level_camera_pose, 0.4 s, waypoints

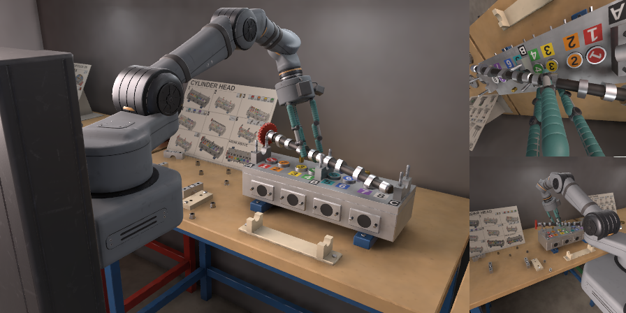R 205 376 1082, 24 92 -32, -93 31 19, 40. Base. Camera 1359, 0 34 94, 100 0 0
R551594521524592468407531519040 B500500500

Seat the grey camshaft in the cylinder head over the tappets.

R550594520528588462408537517020
